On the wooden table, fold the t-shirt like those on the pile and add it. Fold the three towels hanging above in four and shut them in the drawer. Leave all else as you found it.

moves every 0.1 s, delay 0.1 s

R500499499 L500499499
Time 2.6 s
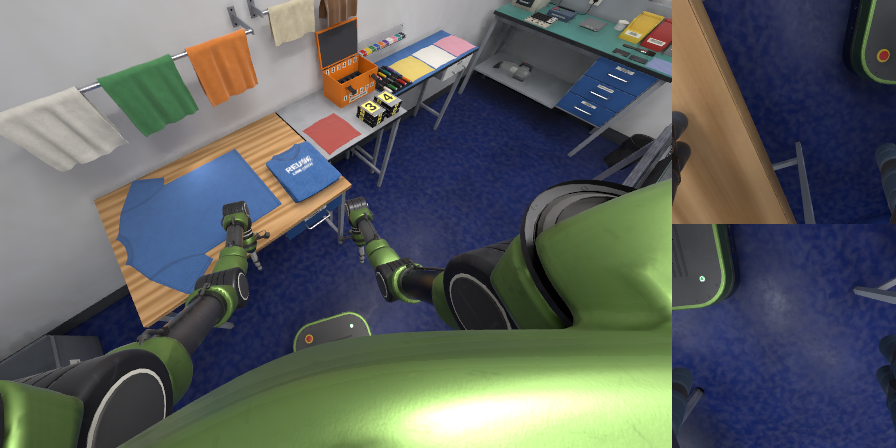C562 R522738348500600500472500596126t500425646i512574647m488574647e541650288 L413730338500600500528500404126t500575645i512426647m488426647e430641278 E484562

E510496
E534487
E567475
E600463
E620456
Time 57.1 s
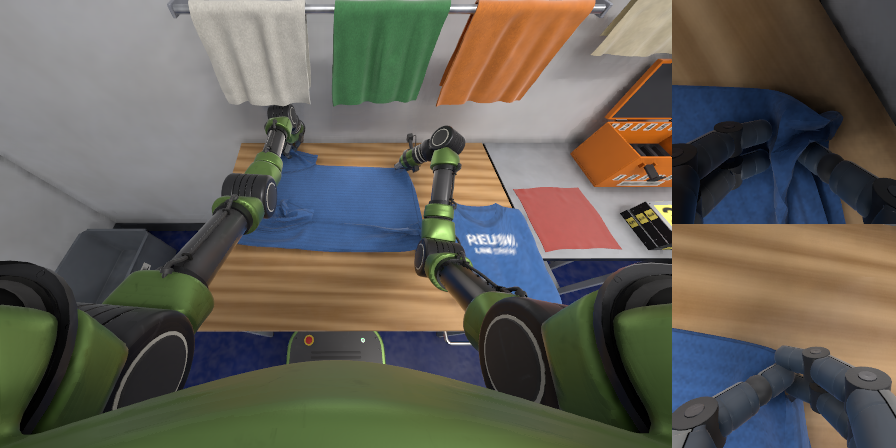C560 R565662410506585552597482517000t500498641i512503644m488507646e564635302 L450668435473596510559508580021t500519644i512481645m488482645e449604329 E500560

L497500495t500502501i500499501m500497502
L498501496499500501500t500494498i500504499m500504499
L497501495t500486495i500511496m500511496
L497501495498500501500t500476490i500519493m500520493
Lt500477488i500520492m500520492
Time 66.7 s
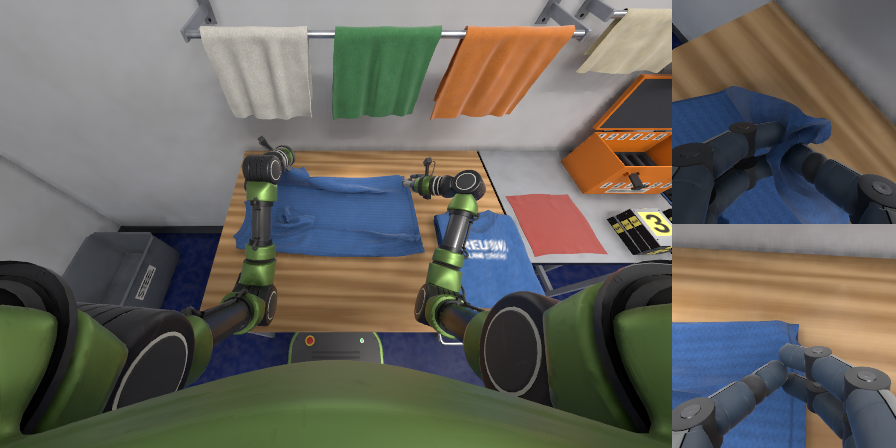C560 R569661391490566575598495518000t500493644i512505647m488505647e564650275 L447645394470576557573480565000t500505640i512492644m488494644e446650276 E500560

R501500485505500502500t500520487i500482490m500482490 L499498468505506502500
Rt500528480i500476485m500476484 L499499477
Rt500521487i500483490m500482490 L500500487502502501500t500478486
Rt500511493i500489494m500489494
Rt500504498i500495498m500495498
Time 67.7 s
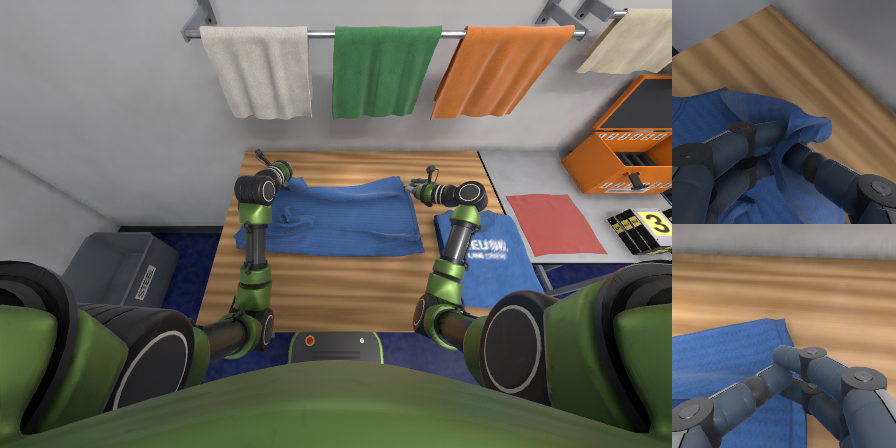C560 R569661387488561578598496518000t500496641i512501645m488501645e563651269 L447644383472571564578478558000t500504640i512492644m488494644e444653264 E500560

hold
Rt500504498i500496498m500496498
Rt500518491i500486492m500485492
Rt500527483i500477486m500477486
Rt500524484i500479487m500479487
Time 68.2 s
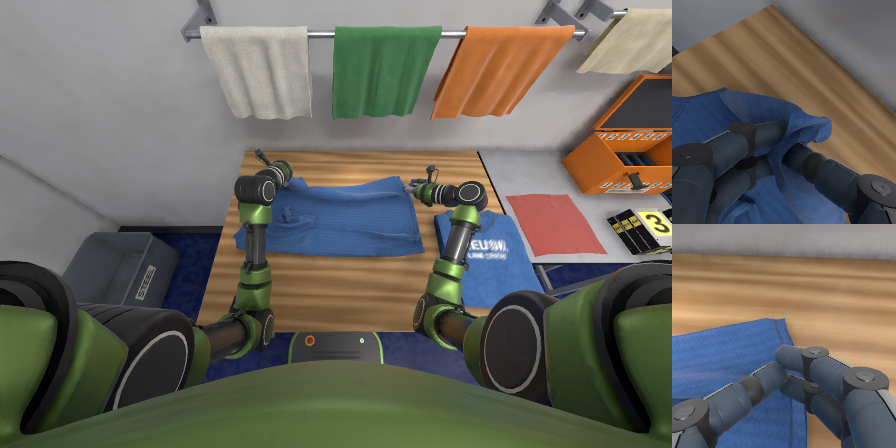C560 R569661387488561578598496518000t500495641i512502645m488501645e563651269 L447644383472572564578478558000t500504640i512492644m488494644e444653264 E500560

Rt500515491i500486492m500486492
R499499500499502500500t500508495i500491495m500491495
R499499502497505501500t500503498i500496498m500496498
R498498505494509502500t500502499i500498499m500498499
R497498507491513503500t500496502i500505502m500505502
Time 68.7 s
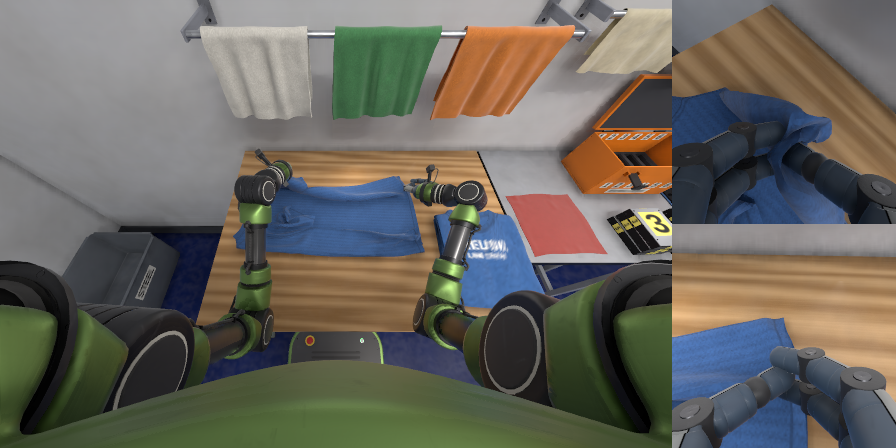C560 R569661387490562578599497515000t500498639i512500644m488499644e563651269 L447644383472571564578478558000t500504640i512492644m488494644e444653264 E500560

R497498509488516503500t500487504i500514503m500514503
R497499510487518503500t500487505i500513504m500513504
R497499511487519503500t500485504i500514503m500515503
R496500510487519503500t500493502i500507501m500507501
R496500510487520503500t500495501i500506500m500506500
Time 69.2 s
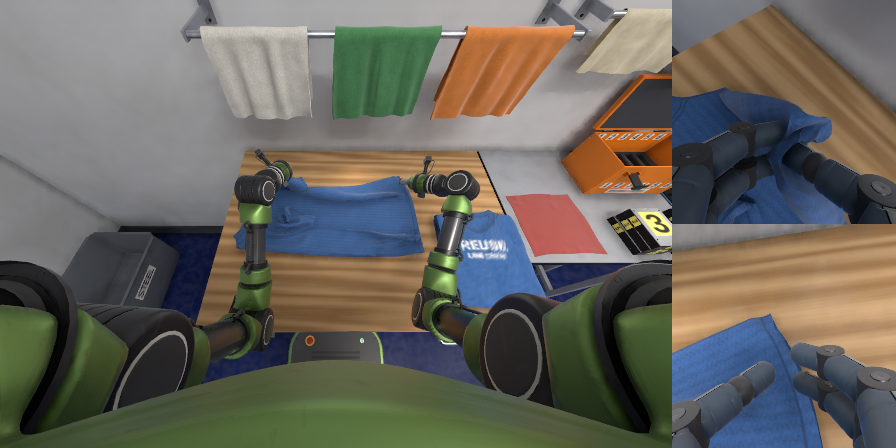C560 R568661391503574567600502493014t500484644i512515648m488515648e562650273 L447644383472571564578478558000t500504640i512492644m488494644e444653263 E500560

R495500510486520503500i500503499m500503499
R496500511486520504500t500497500i500503499m500503499
R496500511486519504500t500498500
R496501511487519504500t500497501i500503500m500503500
R496501510487519503500
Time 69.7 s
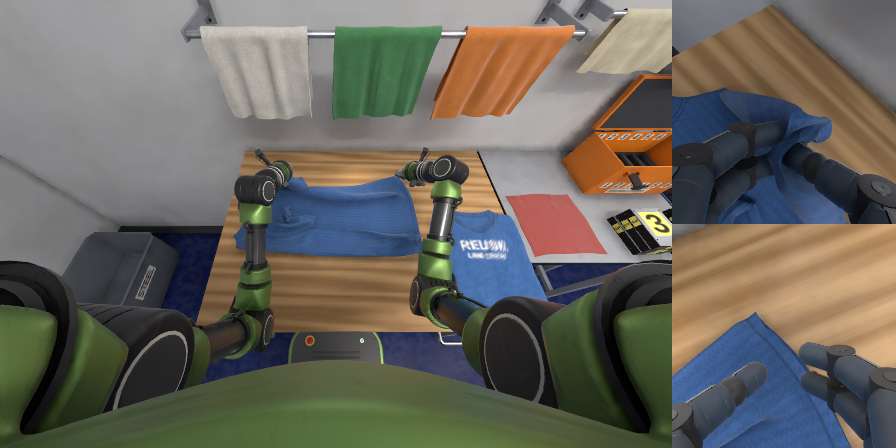C560 R567662395515585550595502468023t500479645i512519647m488519647e561648281 L447644383472571564578478558000t500504640i512492644m488494644e444653263 E500560

R495501510488519504500t500497501i500503500m500503500
R495502510488520506500t500499500i500501499m500501499
R495503510490520507500t500497500i500503500m500503500
R496504511491520508500t500499500i500501500m500501500
R496506510492520509500t500497500i500504500m500504500
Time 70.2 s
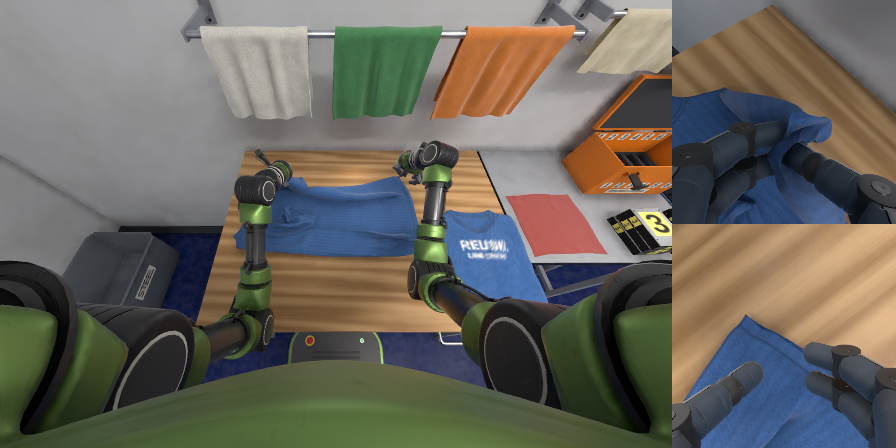C560 R566663398519593531583501444029t500476646i512523647m488523647e560643291 L447644383472572564578478558000t500504640i512492644m488494644e445653263 E500560

R495507510492520510500t500499500i500501500m500501500
R495508510492520510500t500496500i500504500m500504500
R494509510492520510500t500499500i500501500m500501500
R495510510492520509500t500496500i500505500m500505500
R494512509493520509500t500499500i500501500m500501500
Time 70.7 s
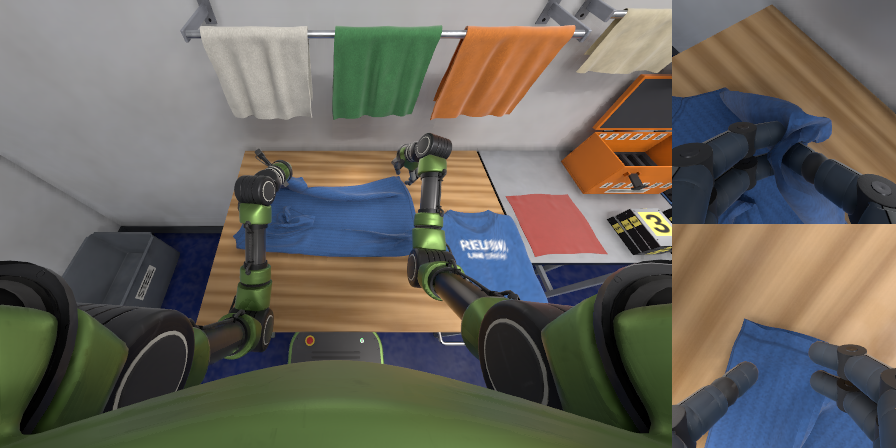C560 R564667402513598515564503424036t500473646i512526647m488526647e559639298 L447644383472571564578478558000t500504640i512492644m488494644e444653263 E500560

R495512509493520509500t500495500i500505500m500505500
R494513509493520509500t500499500i500501500m500501500
R495512508493519509500t500496500i500504500m500504500
R495510507494516507500
R496507504496511505500
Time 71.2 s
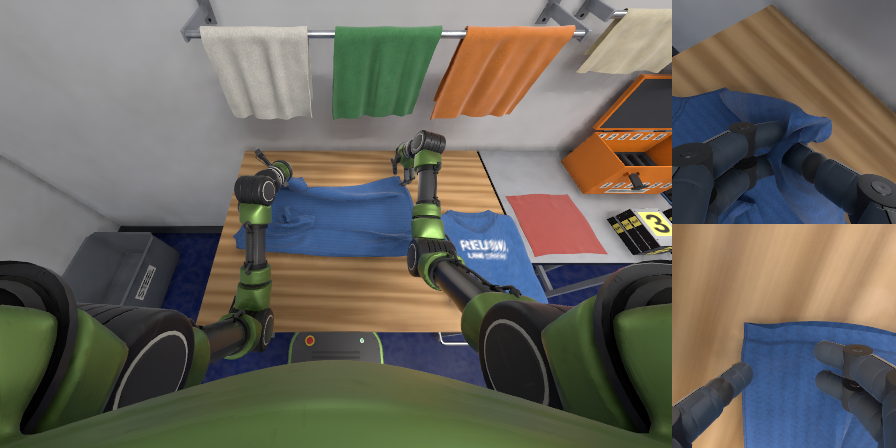C560 R562672406504600503542501409044t500469646i512530647m488530647e559635303 L447644383472571564578478558000t500504640i512492644m488494644e444653263 E500560

hold
hold
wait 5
R501499499
hold
hold
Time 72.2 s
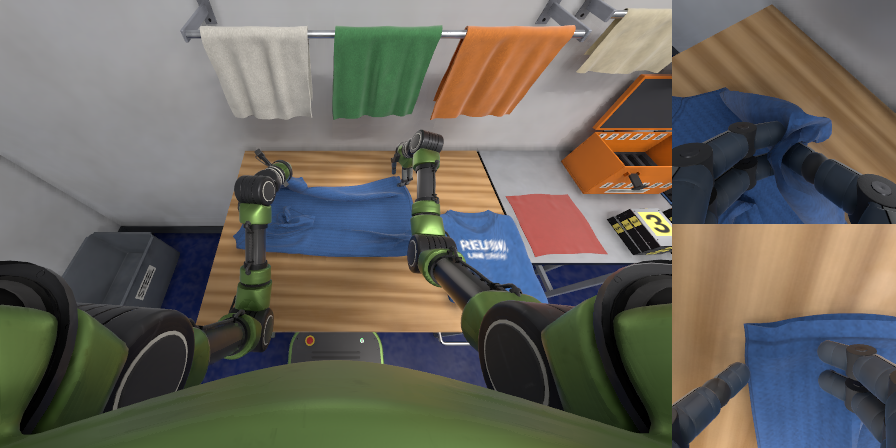C560 R561674407500600500535500406047t500467646i512532647m488532647e559634305 L447644383472572564578478558000t500504640i512492644m488494644e444653263 E500560

hold
hold
R500501499
R500502500
R500505500
R499506500499500500500
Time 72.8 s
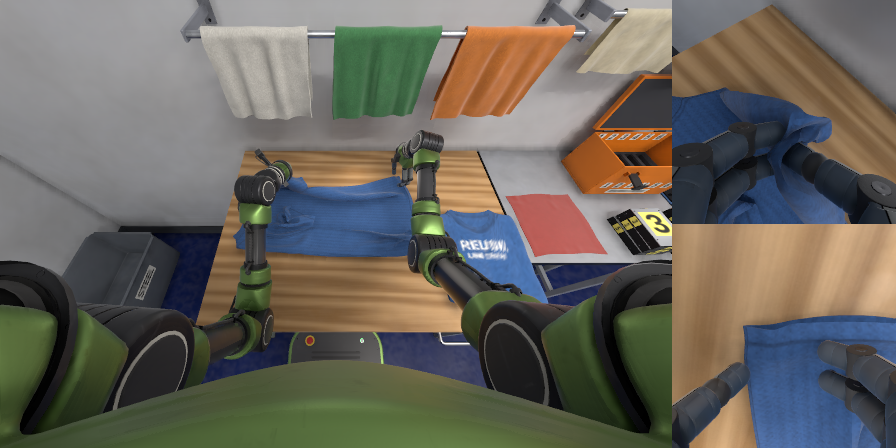C560 R561674407500600500535500406047t500467646i512532647m488532647e559634305 L447644383472572564578478558000t500504640i512492644m488494644e444653263 E500560

R499507501
R499508501t500501500i500499500m500499500
R500508501
R500508500
R500507500
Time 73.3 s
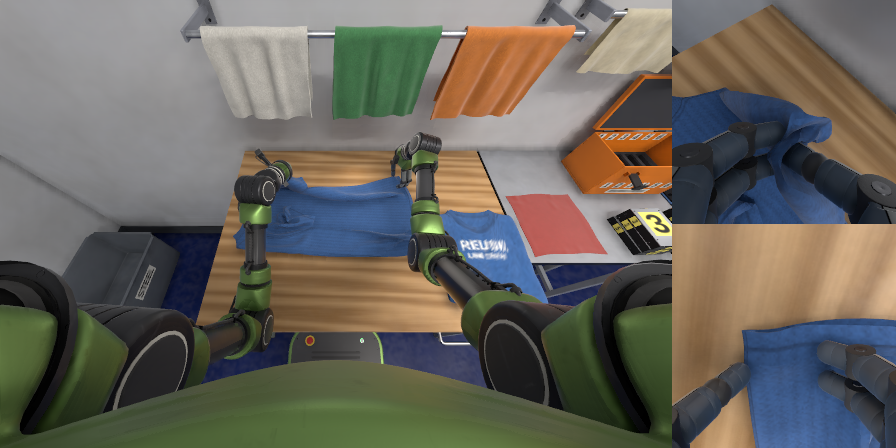C560 R561677407500600499535499406046t500468646i512531647m488531647e559633306 L447644383472572564578478558000t500504640i512492644m488494644e444653263 E500560

R499505500
R499503500
R499502499499500500500t500501500i500499500m500499500
Rt500508499i500494499m500494499
R500502498t500516496i500488497m500487497
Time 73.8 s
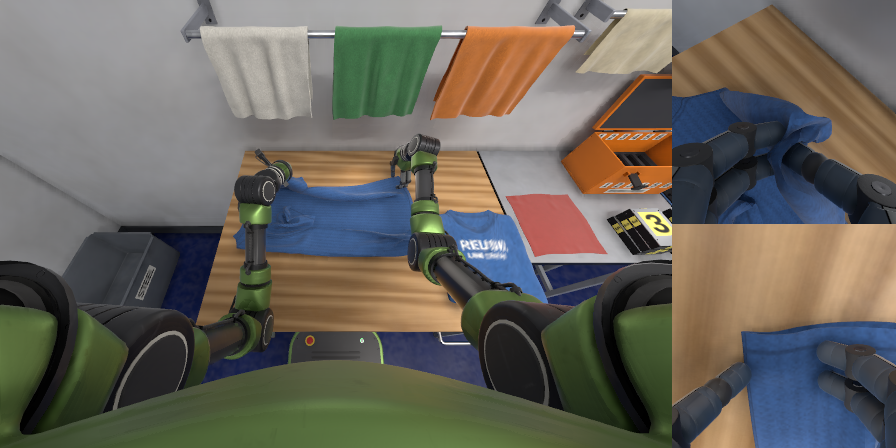C560 R561679408501600499535499406045t500469646i512531647m488531647e559633306 L447644383472571564578478558000t500504640i512492644m488494644e445653263 E500560

R501501497t500526490i500479494m500478494
R501501496t500526489i500477493m500477493
R501499496t500514495i500486497m500486497
R501499496t500503501i500495500m500495500
R501499496t500495504i500502502m500502502
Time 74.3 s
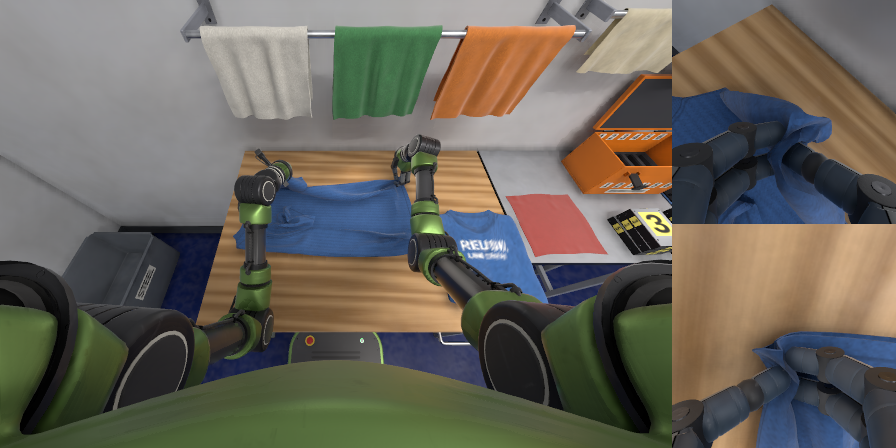C560 R561679407500600498535498406000t500495637i512509642m488509642e559633306 L447644383472571564578478558000t500504640i512492644m488494644e444653263 E500560

R501499496t500488506i500508503m500508503
R501499496500500499500t500483507i500512504m500512504
Rt500487505i500509503m500509503
R500500496i500506502m500507502
R500501496t500498501m500502501
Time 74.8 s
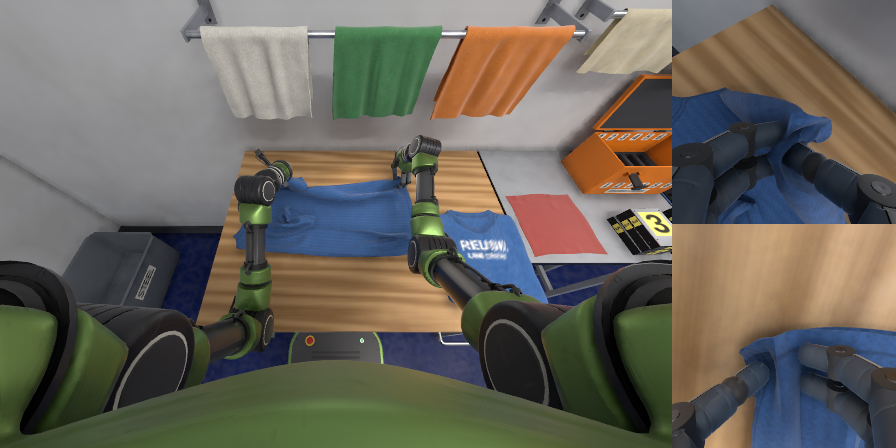C560 R562679406501600498535498406021t500480645i512519646m488518646e559634305 L447644383472571564578478558000t500504640i512492644m488494644e445653263 E500560

R501501496t500506498i500496499m500495499
R501501496499500500500t500516494i500489497m500488496
R501501495t500526487i500480492m500480492
Rt500528484i500477490m500477490
R501499496t500519489
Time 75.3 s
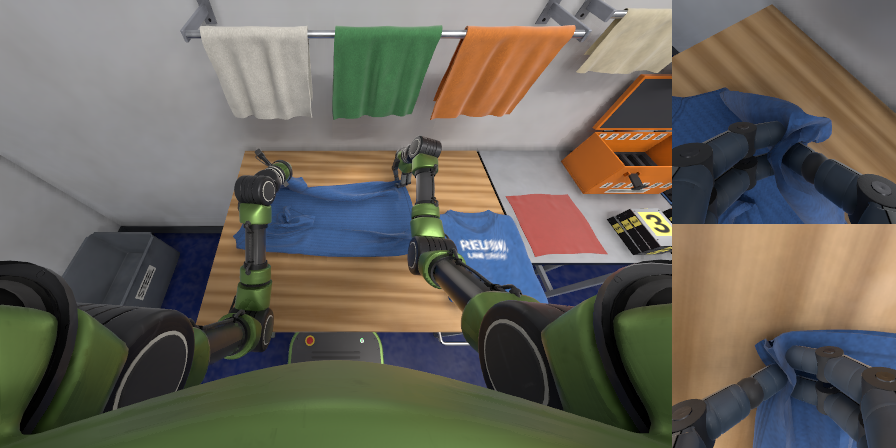C560 R562679405501600497535497406000t500495639i512509642m488508642e559635304 L447644383472572564578478558000t500504640i512492644m488494644e444653263 E500560

R501499496t500517491i500484493m500484493
R501499496t500518490i500483493m500483493
R501499496499500500500m500483492
R501500497t500520488i500482491m500482491
R501501497i500482491m500482491
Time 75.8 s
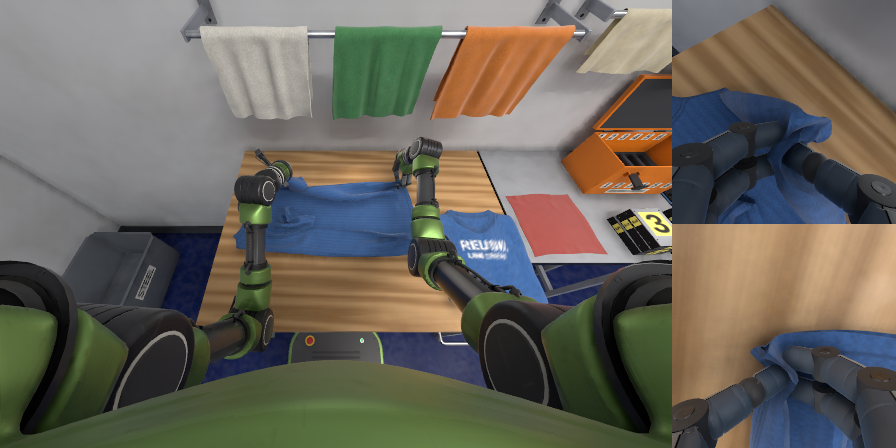C560 R562679404501600497535497406000t500495640i512507643m488507643e560635303 L447644383472571564578478558000t500504640i512492644m488494644e444653263 E500560

R501501497
R501501496
R501501496m500481491
R501502496
Ri500482491
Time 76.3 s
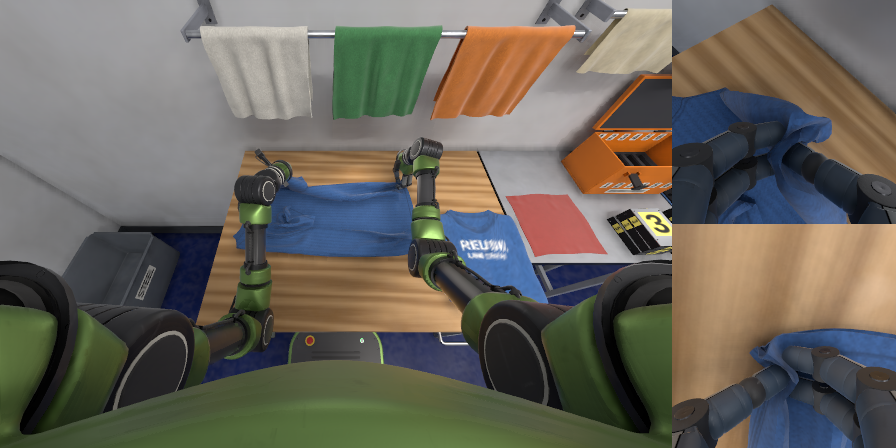C560 R563680403501600497535496406000t500495640i512507643m488507643e560635303 L447644383472571564578478558000t500504640i512492644m488494644e445653263 E500560

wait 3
Ri500482491
hold
hold
R501497497502500500500t500521488
R502491497505499500500 L500498500
R503483496509499500500t500521487 L499497500
R504476496513498500500t500522487i500481490m500480490 L499496500
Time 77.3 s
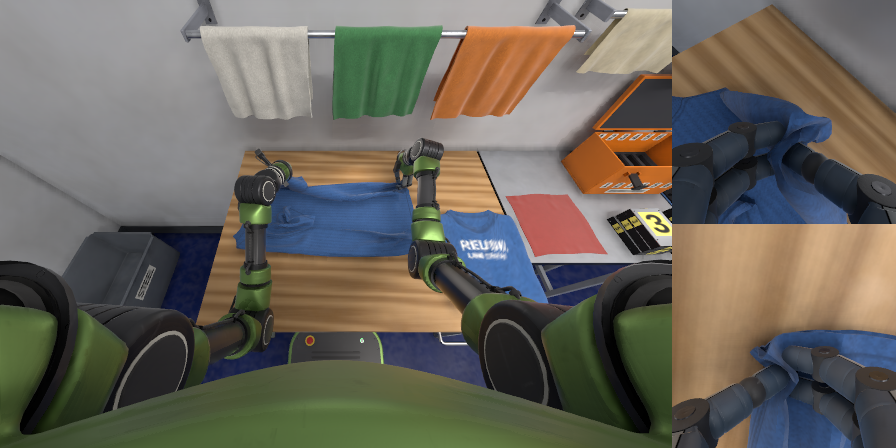C560 R563679402501600498535498406000t500495640i512507644m488507644e560636302 L447644383472572564578478558000t500504640i512492644m488494644e445653263 E500560

R505472495516497500500 L499495499
R506472494518496500500 L499495499
R508473490519495500500t500522486i500480490 L499494498
R508474486519494499500 L499494497
R509477480519493499500 L499494495
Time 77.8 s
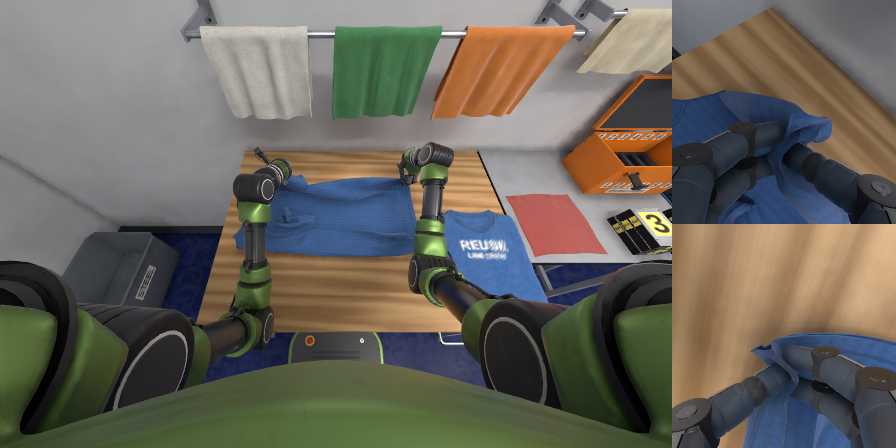C560 R565670401501598518539517409000t500496641i512508644m488507644e560642293 L447643384472571564578478558000t500504640i512492644m488494644e444653264 E500560

R508480476520493498500 L499495493
R507487474520492497500 L499497489501501500500
R506492474520492496500 L499499485502503501500
R505497475518491495500 L499503479503504501500
R504500477517491495500 L499506475504505502500
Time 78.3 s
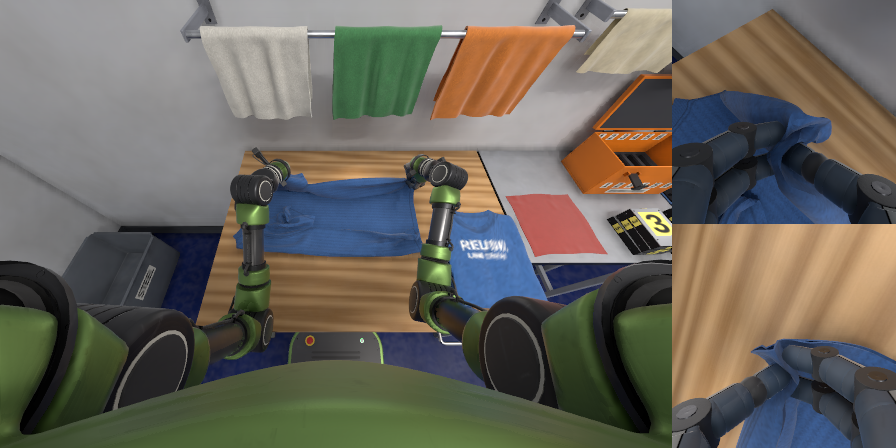C560 R568663394500590543548538421000t500496641i512507644m488507644e560650276 L447641381473571565579478557000t500504640i512492644m488494644e444653262 E500560

R503502479515491494500 L499509472505505502500
R502504481514492495500 L499511471505505502500
R501504482513492494500 L499513472505505502500
R501505483512493495500 L499516472505505502500
R501506484511493495500 L499518474505504502500
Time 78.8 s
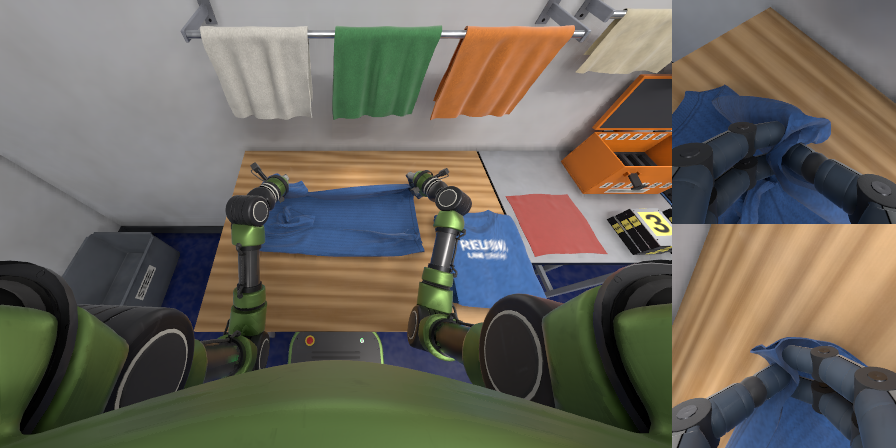C560 R569663387500580561560549436000t500496641i512507644m488507644e558653262 L447644371475566571583477551000t500504640i512492644m488494644e443655248 E500560

R501507486510494495500 L499520475505503503500
R501509487509494495500 L500521477505503503500
R501509489509495495500 L500522478505503503500
R500508491507496496500 L500520482504503502500
R500506493506497497500 L500517486504502501500
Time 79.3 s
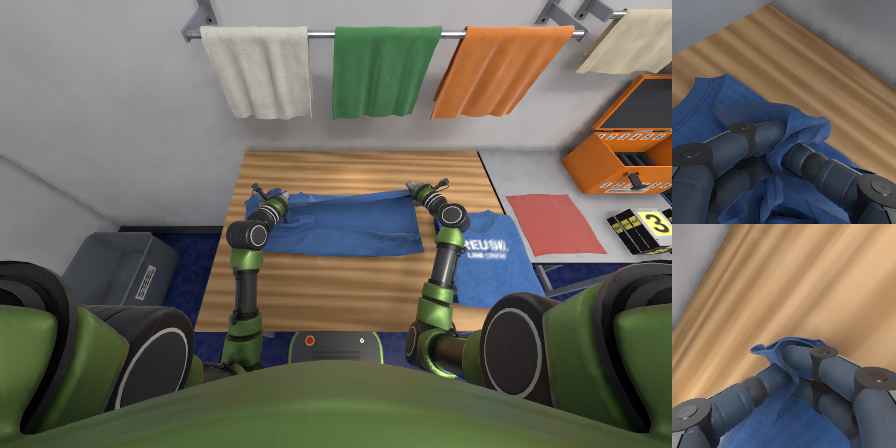C560 R570666382499571571568552449000t500496641i512507644m488507644e556654253 L447652363477561576586477545000t500504640i512492644m488494644e443653232 E500560

L500511491
hold
hold
R500500499500500499500
hold
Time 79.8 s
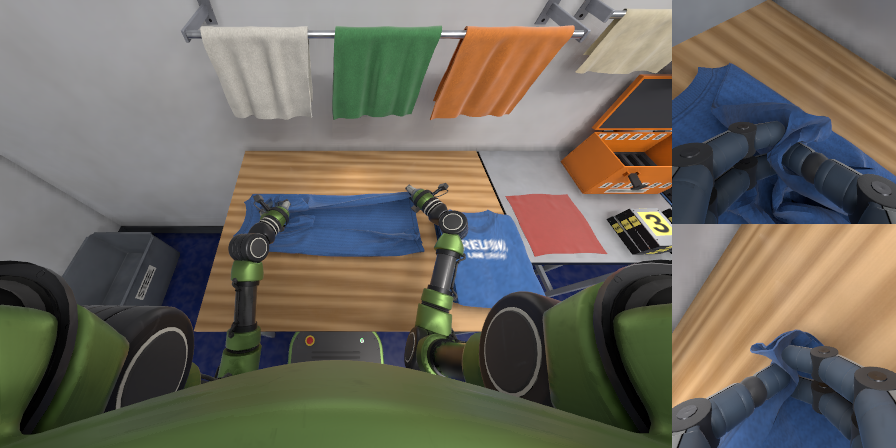C560 R570668380499567574571553453000t500496641i512507644m488507644e555655250 L447656359477558578587476543000t500504640i512492644m488494644e443652225 E500560

hold
hold
hold
R500500498501499499500 L499502497501501501500
R500502496502498498500 L498504495501502501500
R501503494504497497500 L496508491503503501500
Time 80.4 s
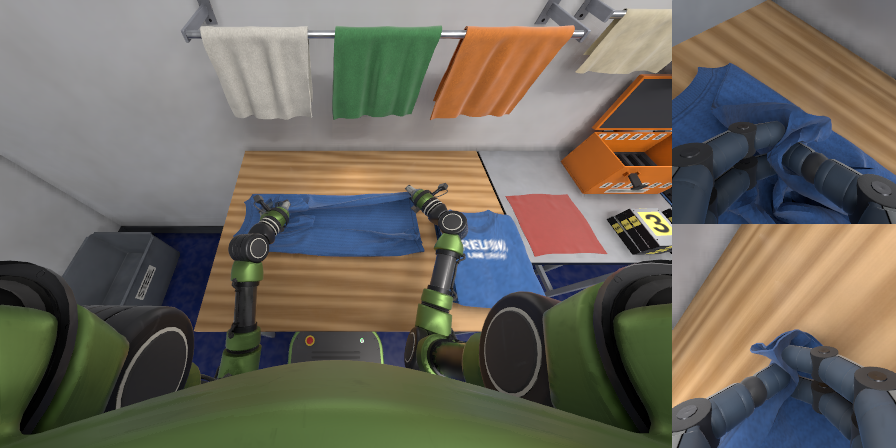C560 R570668380500567575571552453000t500496641i512507644m488507644e555655250 L447657359478558579587476542000t500504640i512492644m488494644e443652225 E500560

R501504492505497496500 L495511489504503501500
R502505492506496495500 L494514487505504501500
R502506492506496495500 L494515487505504502500
R502506492507495494500 L494516487505504502500
R501507492507495494500 L495517488505504502500
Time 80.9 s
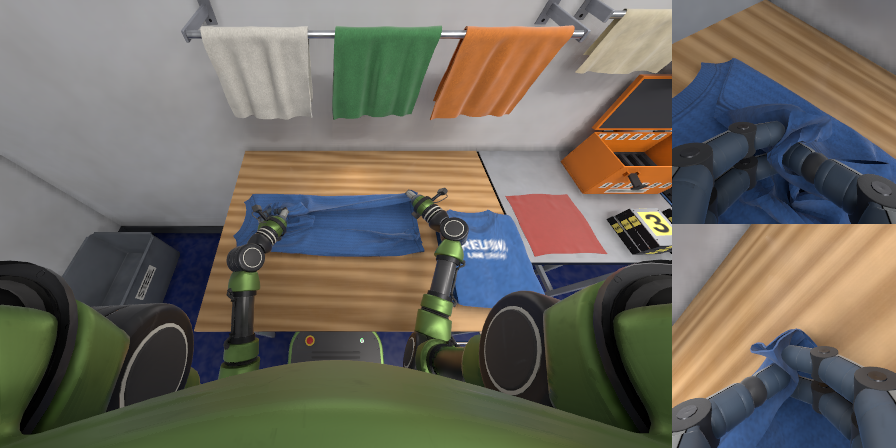C560 R570670378500562579576551460000t500496641i512507644m488507644e554655247 L445661355481553583590476537000t500504640i512492644m488494644e445650219 E500560

R501506492507495493500 L495518488506504502500
R500506493507495493500 L495517489506505502500
R501506493507495493500 L496518489506505502500
R500507493506495493500 L496517491505505502500
R500506494506496494500 L497516492504504501500
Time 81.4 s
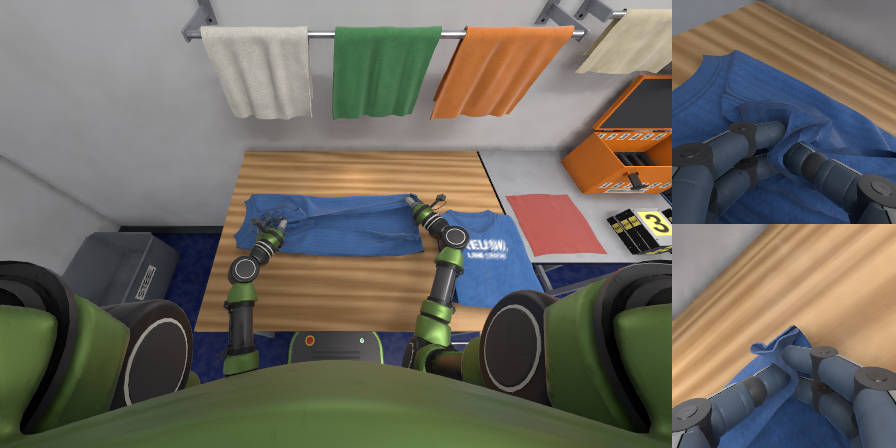C560 R571672376499554584583547470000t500496641i512507644m488507644e553655244 L443668351484546587592476529000t500504640i512492644m488494644e448648213 E500560

R500504496505497494500 L497512494504503501500
R500502497 L498508496
hold
hold
hold
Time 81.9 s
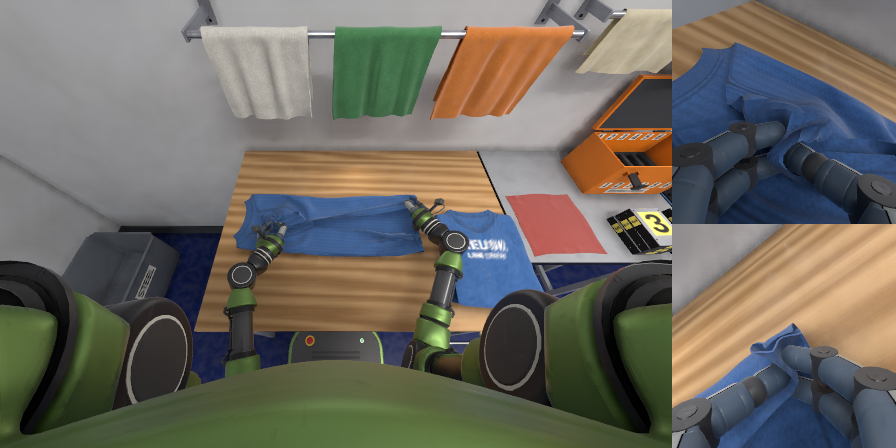C560 R571674374500550587587543476000t500496641i512507644m488507644e552654243 L443672350487543589594476526000t500504640i512492644m488494644e451647211 E500560

hold
R500498501499501501500 L501494501499499500500
R500496502498501502500 L501487504498499500500
R500494505496502504500 L502478509497498499500
R500492507495503506500 L501471513496497499500
R500491510494504507500 L502467518496496498500
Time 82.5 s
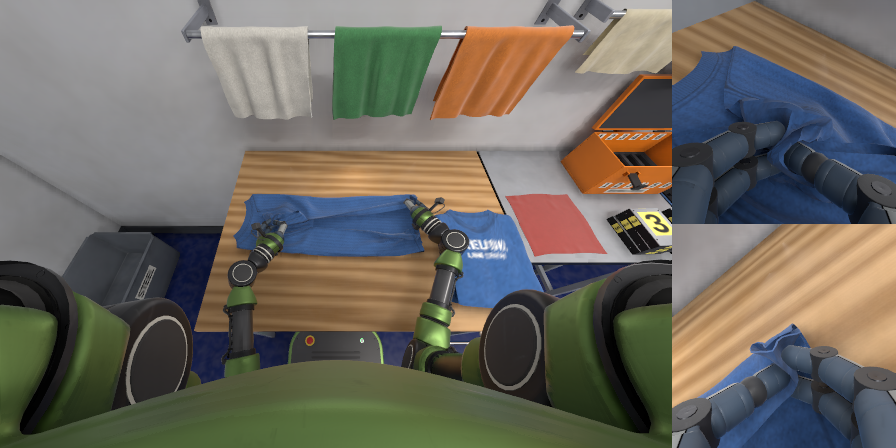C560 R571673375500551586586544474000t500496641i512507644m488507644e552654243 L443670351486544589593476527000t500504640i512492644m488494644e450648212 E500560

R499490511494505507500 L502466520495495498500
R499490511495504506500 L502466523496496498500
R499491511496504505500 L502467524497497499500
R499491512 L501469526498498499500
R499492512 L501471528
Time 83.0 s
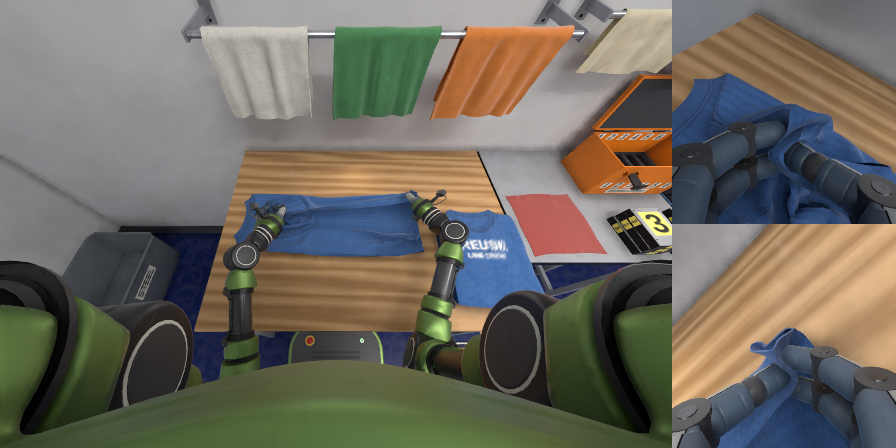C560 R571670379499558582580549466000t500496641i512507644m488507644e554655247 L444657359483550585591476533000t500504640i512492644m488494644e446651221 E500560

R499493513 L501474530
R500494513 L501476532
R500495514 L502481534
R500496515 L502485536
R499497516 L502489537
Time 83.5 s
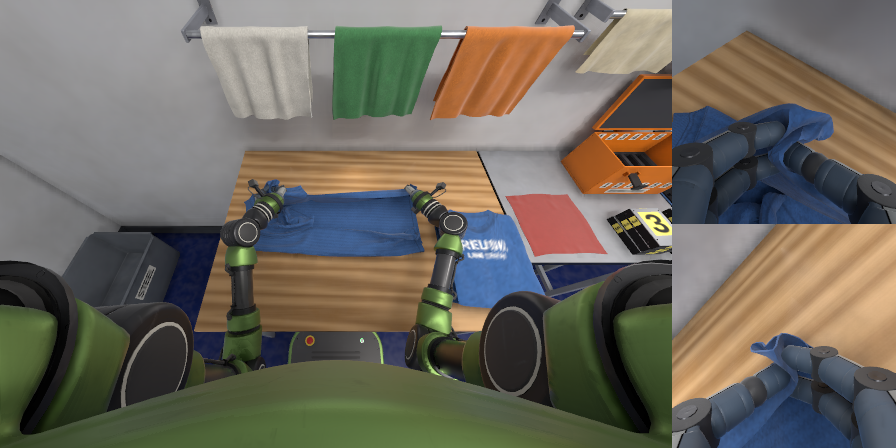C560 R570668384500559581579550464000t500496641i512507644m488507644e556654252 L444648371482551584591476534000t500504640i512492644m488494644e444654237 E500560

R499499516 L501493538
R499499516 L501495538
R500500515m500479489 L500496538
R500500513 L500497533
R500500511 L500498526
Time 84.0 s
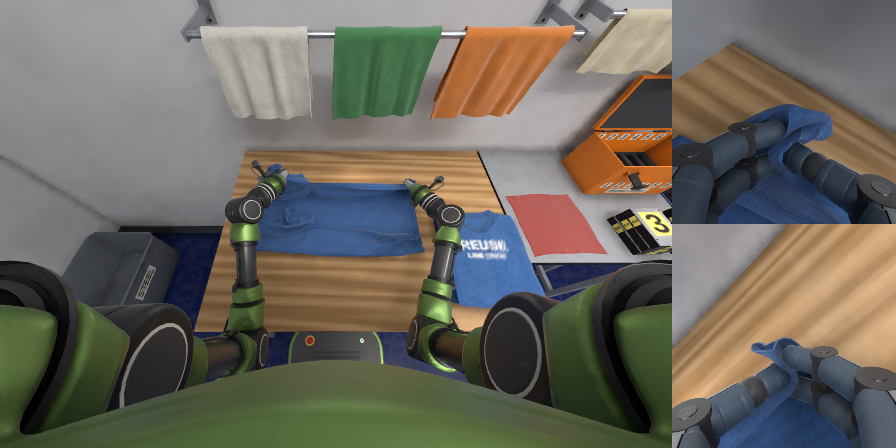C560 R570668391500559581579550464000t500496641i512507644m488507644e557654257 L445645386482551584591476534000t500504640i512492644m488494644e443654253 E500560

L500498516
hold
L500499502
hold
hold
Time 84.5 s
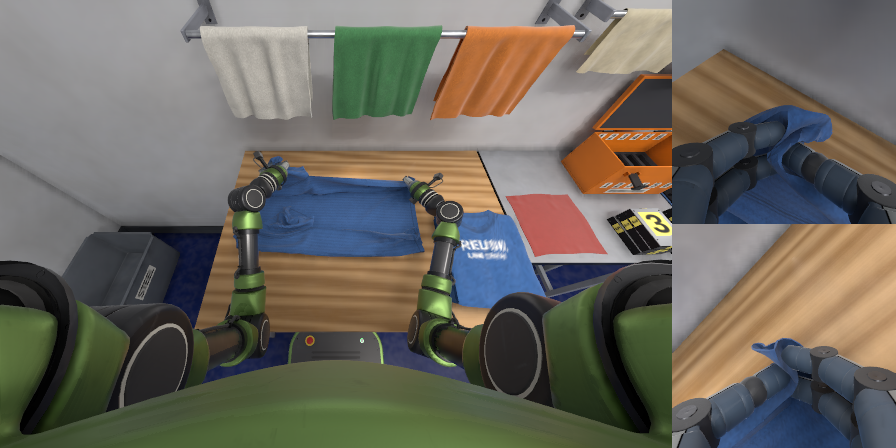C560 R570668393500558581579550464000t500496641i512507644m488506644e558654260 L445645392482551584591476534000t500504640i512492644m488494644e443654259 E500560

hold
hold
L500499499
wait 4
R500500502 L500500504
R500501505 L500501510
R500502510 L500502518
R499503512 L501503522
